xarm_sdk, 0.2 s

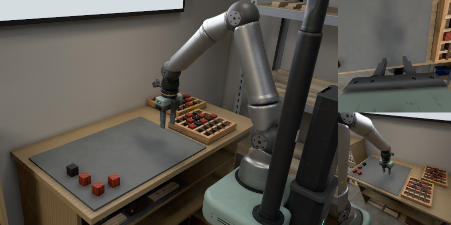R 471 -6 936, 0 -1 -100, -4 -100 1, 45. Camera -338 930 1530, 60 -69 -40, -74 -67 6
arm.set_servo_cartesian([471.4, -6.3, 935.7, 179.7, 0.1, -2.3])
arm.set_gripper_position(345)

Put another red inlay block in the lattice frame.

arm.set_servo_cartesian([464.4, 45.3, 937.7, 180.2, 0.1, -2.8])
